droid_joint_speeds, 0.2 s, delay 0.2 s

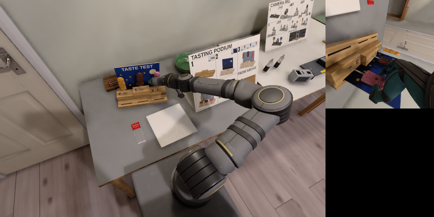R joints 82 68 71 117 19 -1 -166, 565 -72 129, 82 -22 -53, 25 97 -2, 17, tips 14 18 91, 14 58 92, 5 38 53. Torso joints 541. Base. Head -23 55. Camera 6 130 722, 52 -22 -82, -39 -92 0

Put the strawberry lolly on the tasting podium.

[-0.01, 0.09, -0.04, -0.02, -0.06, -0.02, -0.03, 0.97, 0.000, 0.000, 0.000, 0.000, 0.000, 0.000, 0.000, 0.000, 0.000, 0.000, 0.000, 0.000, 0.00, 0.00, 0.00]
